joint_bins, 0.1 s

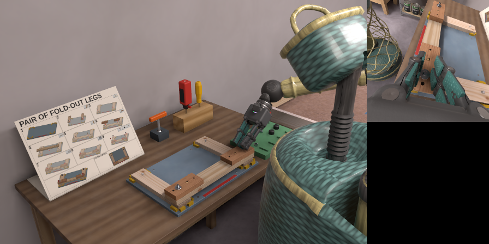R joints 120 66 54 120 146 53 -74, 585 -174 104, -15 75 -64, 98 20 0, 22. Torso joints 505. Camera -418 644 862, 77 -44 -46, -52 -85 -5

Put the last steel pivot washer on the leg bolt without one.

128 128 128 128 128 128 128 32 128
